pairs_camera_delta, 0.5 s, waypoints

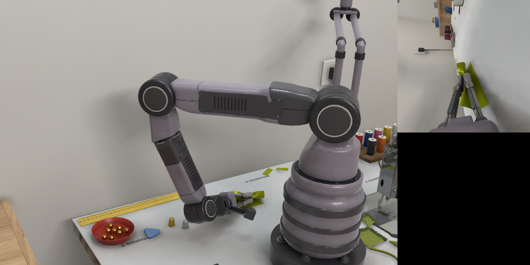R 127 172 1247, 62 -3 79, 10 99 -4, 2. Camera 1400, 2 -93 -36

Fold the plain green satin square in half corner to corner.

position x=-3 y=+2 z=-6 rotation rx=+0.7 ry=-5.3 rz=-1.6 grip=+10
